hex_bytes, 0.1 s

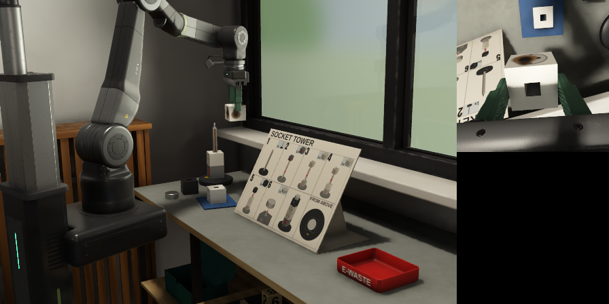R 17 236 1839, 0 100 1, -27 -1 96, 56. Base. Camera 575, -1 21 98, 100 2 0

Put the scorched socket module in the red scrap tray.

8006CB7F480080080095B800800800
